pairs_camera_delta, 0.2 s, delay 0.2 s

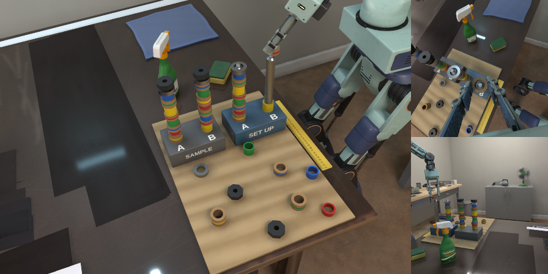R 179 -244 927, -34 45 83, 49 -66 56, 37. Camera 834, -8 -67 -74

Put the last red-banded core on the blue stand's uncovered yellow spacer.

position x=+3 y=+33 z=+35 rotation rx=+0.1 ry=+0.0 rz=+0.0 grip=-3
